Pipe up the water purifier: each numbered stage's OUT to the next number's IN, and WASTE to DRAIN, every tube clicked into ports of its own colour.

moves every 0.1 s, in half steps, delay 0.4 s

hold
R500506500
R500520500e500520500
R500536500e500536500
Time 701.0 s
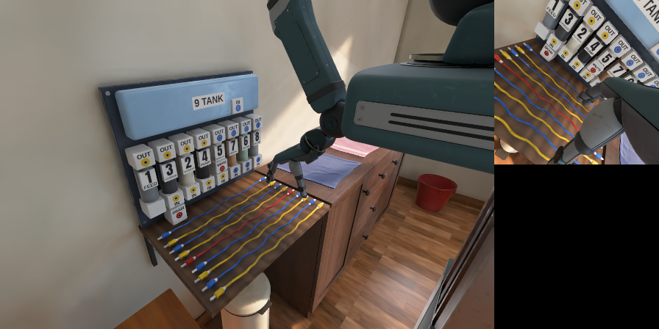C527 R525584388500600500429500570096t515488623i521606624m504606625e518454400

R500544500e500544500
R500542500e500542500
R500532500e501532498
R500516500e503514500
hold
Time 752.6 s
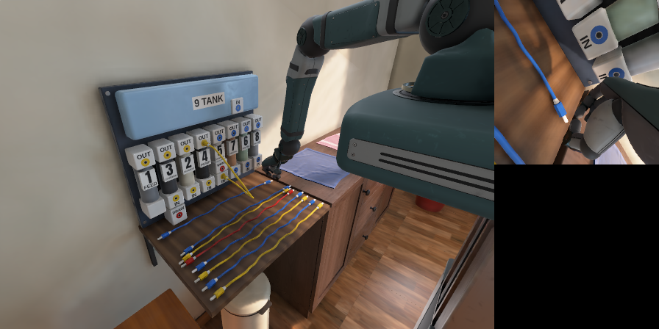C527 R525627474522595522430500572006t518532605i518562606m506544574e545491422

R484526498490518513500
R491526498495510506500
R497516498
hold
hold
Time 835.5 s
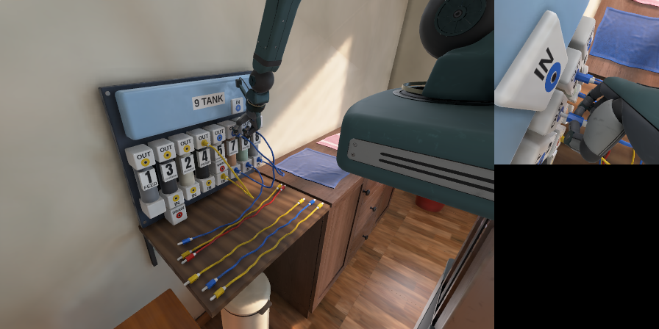C527 R488570453429570497557560556001t518536606i518558609m507545563e536441400

R488496511492498494500
R486498514
R482498516
R483498515
R481496518
R478496521
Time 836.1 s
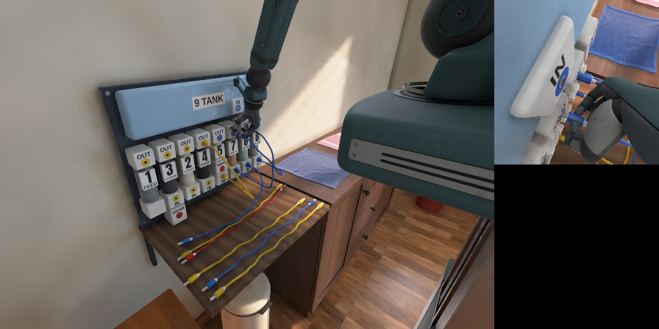C527 R488570454432573493559561553001t517536606i518559609m507545563e536442400

R479496519
hold
R482496516t508527480
hold
R483496515t506521486i506475483
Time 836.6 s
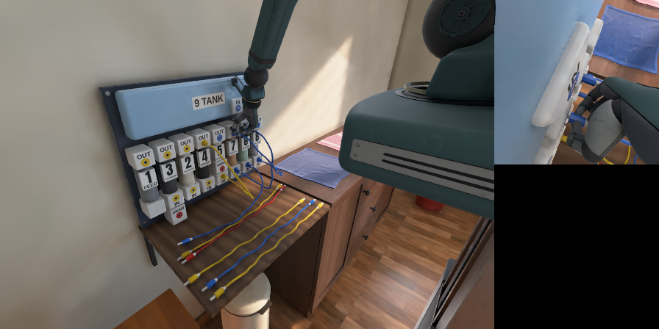C527 R486570455432573493560561552000t514537605i518559609m507545563e535443401

R491498508t502508496i502490495
R500502500t500499500i500501500
R501502498t500497500i499503500
Rt500495500i499505500
Rt502492501i499506499m500499505
R501500498t503494501m500499506
R506502492502500501500t503498501i500501499m500500506
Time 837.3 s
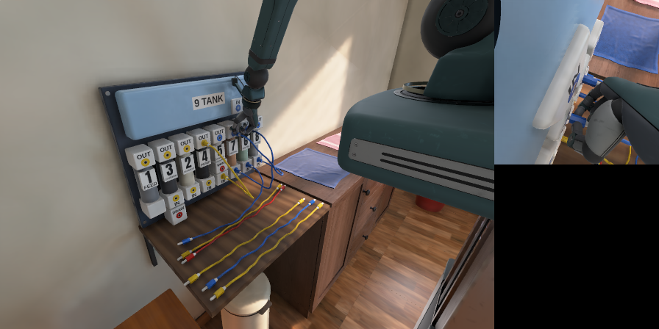C527 R486570455432573493559561553002t513535605i518560609m507545563e535442401

R512506484505498504500t502500500m499500506
R518508481508498503500m499500505
R517506482508498503500t501500500m500499504
R512504489m500500502
R504502495502500501500
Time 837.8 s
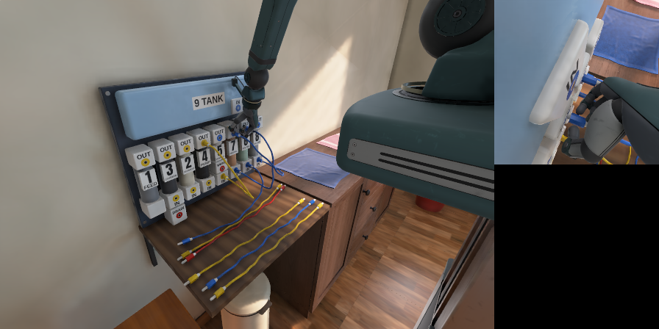C527 R487570454431572494559561554012t516528606i517566608m507544569e536442400

hold
hold
Rt501505500i501494500
hold
Rt500504500i500494500
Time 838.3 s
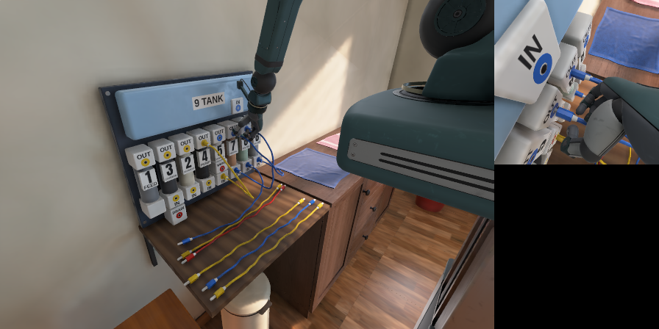C527 R490572451430571496557560557011t517528606i517566608m506543574e536441400

Rt500502500i501494500
Ri501494500
Rt500502500i501494500
Rt500503500i500499499
Rt500503500
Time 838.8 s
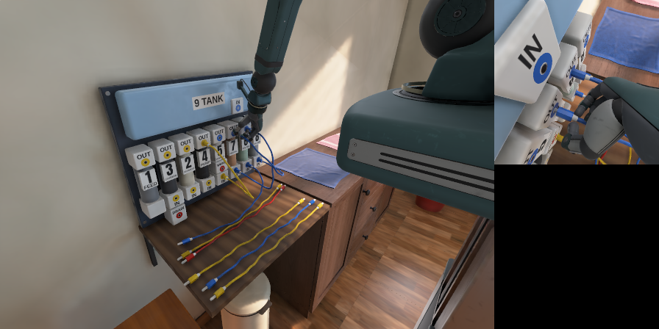C527 R490572451430571496557560557003t518533607i518559609m506544574e536441400

Rt501510494i502488493m500500499
Rt503520486i505478485m500500497
Rt504527478i506473476
Rt504527479i506474478m500500497
Rm500500497
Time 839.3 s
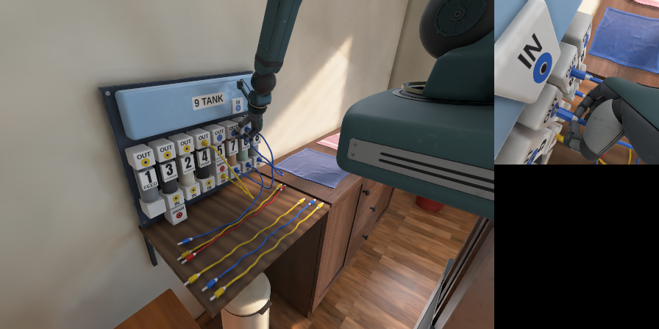C527 R490572451430571496557560557000t518536607i519556608m506544574e536441400

Rm500500497
Rt504527479m500500497
Rm500500497
Ri507473477m500500497
hold
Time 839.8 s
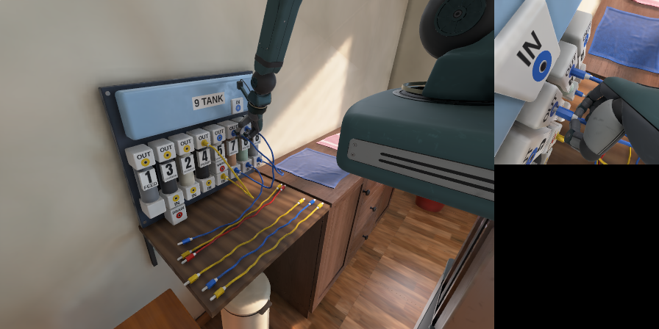C527 R490572451430571496557560557000t518538606i519553607m506544569e536441400

Rm500500497
hold
hold
R495498506
R493498509
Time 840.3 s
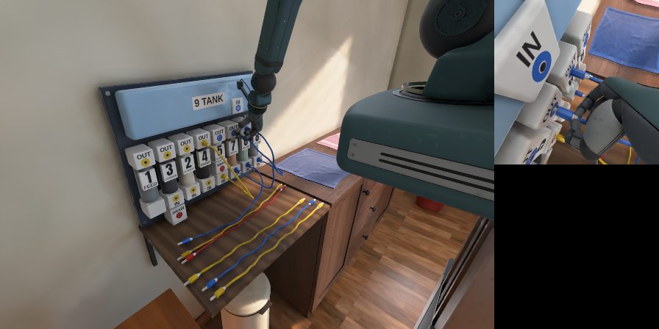C527 R490572451430571496557560557000t518538606i519553607m506544565e536441400

R488496511
R486496514502498501500
R483494518
R481492521
R481492523t505523484i507474476m500501500
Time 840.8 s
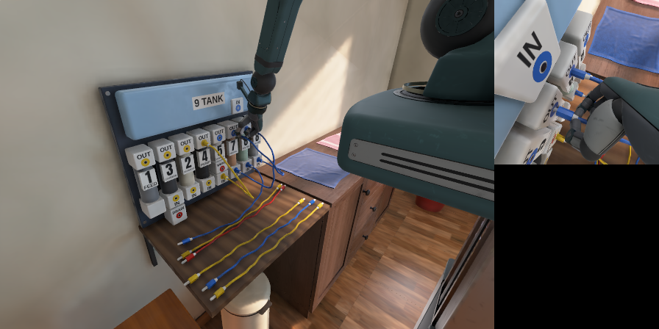C527 R490572451430571495557560556000t517539605i519553607m506544563e536441400

R479490527t505524483i506476478
R478490528
Rt506525482
hold
Ri507475476
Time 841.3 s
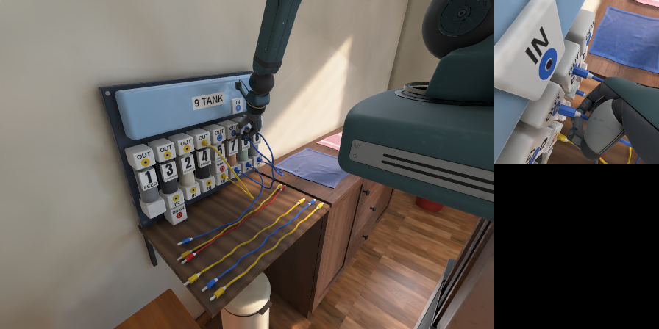C527 R489572451430571495557560557000t517542603i520549606m506545562e535442400

Rt507524481
Ri507475475
R476488530t508524480
R475488531
R473486534
R471486536
hold
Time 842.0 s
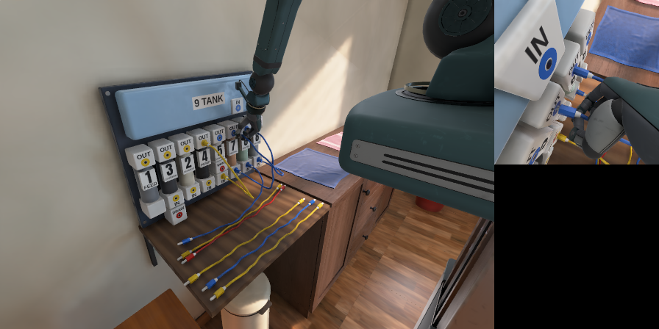C527 R489572451430571495557560556000t514544604i520548607m506545562e535442400

hold
R486494517t508521483i506478479m500500501
R499500504t505508495i502491491m500499505
R502502501t504492501i499509499m500499509
Rt503485504i498516501m500499507
R499496502t502486504i497517500m500500506
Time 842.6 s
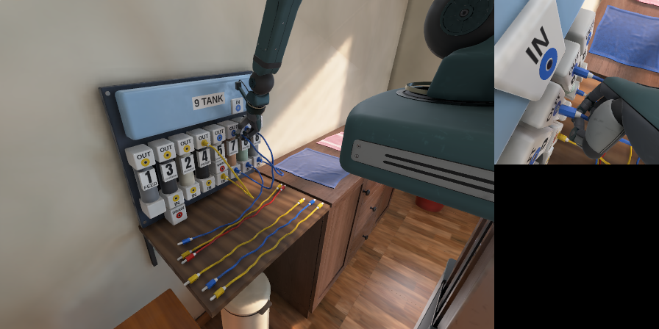C527 R489572451430571495557560556000t514544604i520549607m506545562e535442400

Ri498513500m500500505
Rt500497499i499504500m499501508
R498500499t500500499i500499501m499501508
R504496501i500497500m499502507
R508494503500502500500m500502505
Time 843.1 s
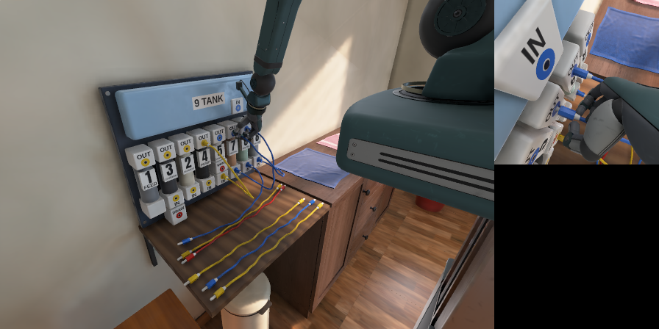C527 R489572451429571496556559557009t517530607i518565607m507543570e535441400

R506496502
R502498501i500499500
Rm500501502
Rm500501501
hold
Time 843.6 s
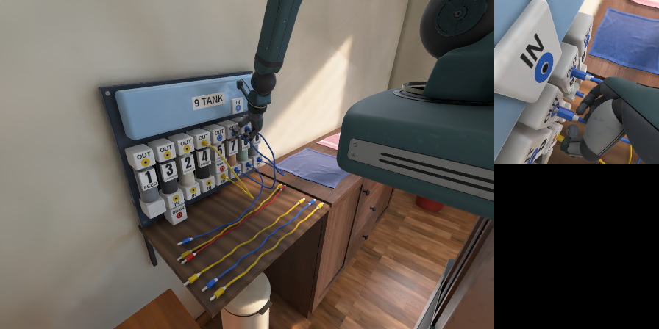C527 R490571451430571496557559557011t517529607i517566608m506544577e536440400

Rt500504500i500495500m500500497
Rm500499496
Ri501495500
Rt501502500i501495500m500499498
Rt500502500i500495500
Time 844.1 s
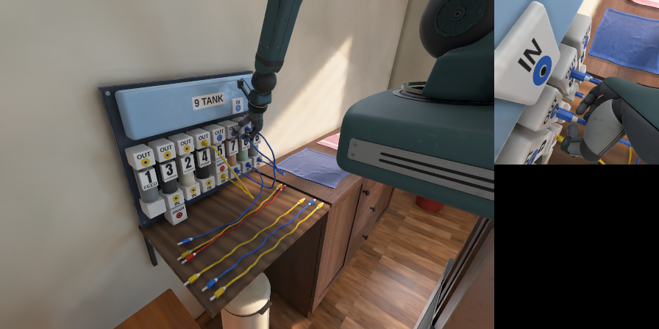C527 R490571451430571496557559557010t517530607i517565608m506545578e536440400

Rt500502500i500495500
Rt500503500i501495500
Rt500501500i500499500
Rt501508495i502490494m500500499
Rt502519486i504481485m500500497
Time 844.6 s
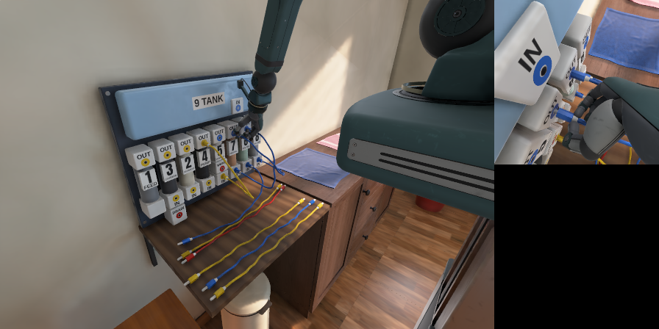C527 R490571451429571496557559557001t518534607i518557608m506543574e536440400

Rt504529477i507473476
Ri506475479m500500497
Rt505527479m500500497
Ri506475480m500500497
Rt505527479m500500497
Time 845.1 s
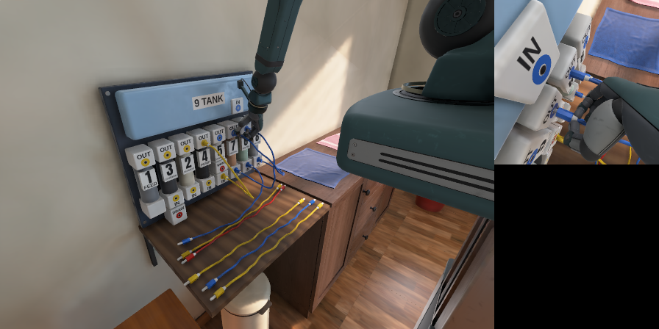C527 R490571451430571496557559557000t518537606i519553606m506543572e536440400

Rm500500497
hold
Rt505528478m500500497
hold
hold
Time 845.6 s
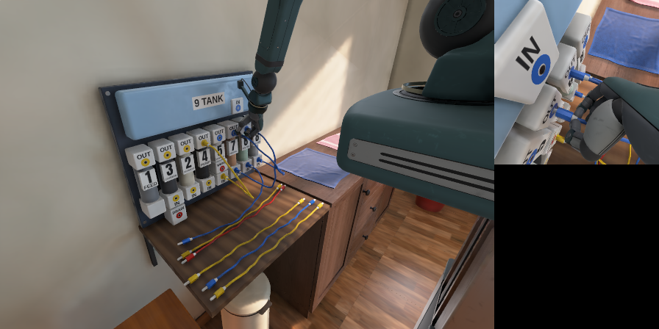C527 R490571451430571496557559557000t517538606i519554607m506544567e536440400

R493498505i507474479m500501498
R491498508
R488496511
R483496515
R481496518500498500500
R479494519
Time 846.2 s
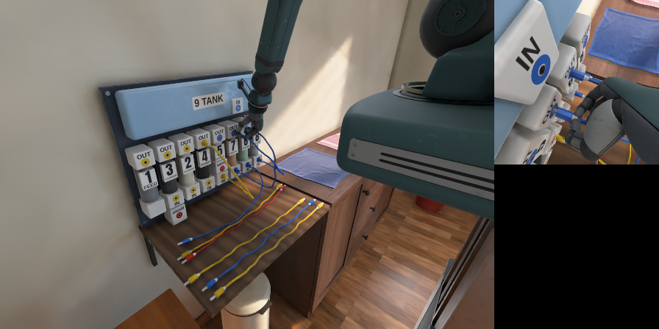C527 R490571451430571496557560557000t517538606i519554607m506544564e536441400

R477494523
R474494526
hold
hold
hold
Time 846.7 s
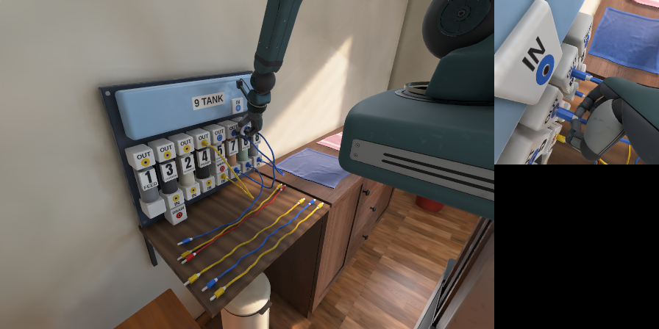C527 R490571451430571495557560556000t517538606i519554607m506545563e536441400

R490498510
R499500502t504521492i504480492m500500502
R501502498t501497512i498505513m500500506
Rt498473517i496528517m500499509
R496504499t497468514i496538513m500498506
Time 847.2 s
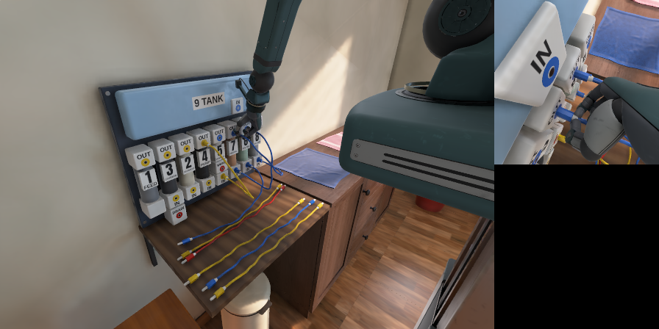C527 R489571452430571495557560556000t517538606i519554607m506545563e536442400

R497502500500500500500t499469507i498532505m500498504
R516478502500504500500t500484502i500514501m500500503
R534452499t501495500i501503500
R530428475507490498500
R517414447512474497500i500499500
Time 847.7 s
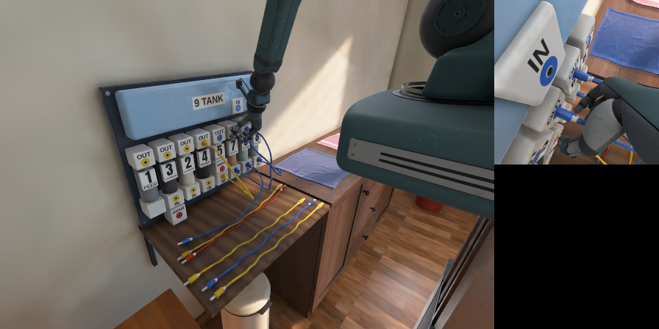C527 R489571452430571496557559557042t515508624i514588625m506542572e536441400

R503414423517460495500
R493422410519452492500
R486434402521448493500
R483452397521448493500
R476484389518450494500
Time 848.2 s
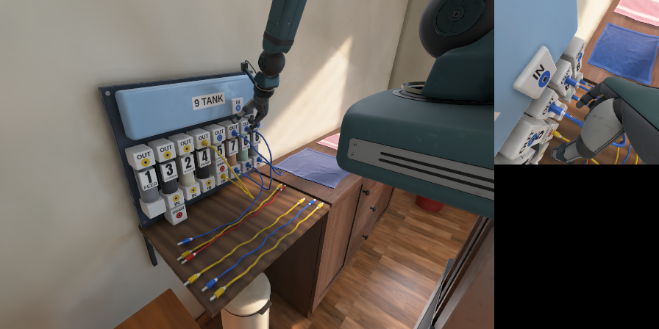C527 R495553442432573491548553570049t516503624i515591625m506543574e544425388

R469518385515454497500
R462546390513456500500
R459564398513458500500
R455578408514458501500
R454588417516458502500
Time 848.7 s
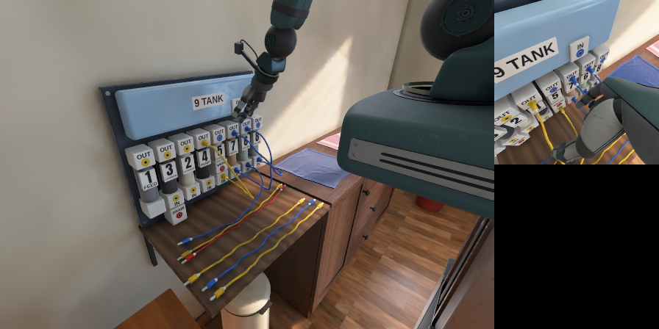C527 R491545415444579477513536592049t516503624i515590625m506543574e547415373

R453598427516460502500
R456604437516462502500
R461610446516466502500
R463614453514468501500
R465616457516470500500
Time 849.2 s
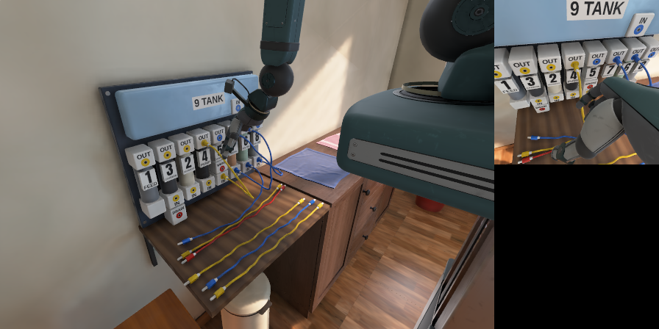C527 R481566392454583469476523594049t516503624i515590625m506543574e525430375

R466616460516470500500
R467618461514472501500
R467616464513474500500
R474604469513476500500
R479588475511480499500
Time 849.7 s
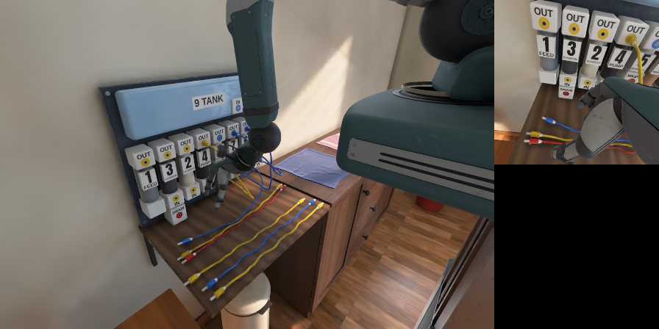C527 R472595380464588469449509585049t516503624i515590625m506543574e504460375

R484564482507486501500
R489542488504490501500
R495522493
hold
R500500500500500500500
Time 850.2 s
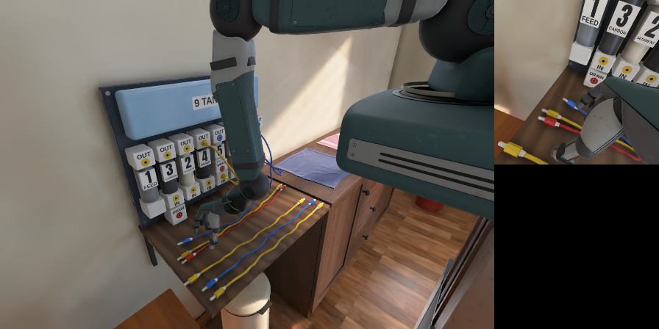C527 R465620372470591472433501574049t516503624i515590625m506543574e496485370

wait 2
R503500490500496497500
R507502478501492493500
R509504466500488490500
R510506462500488487500
R509512463498488483500
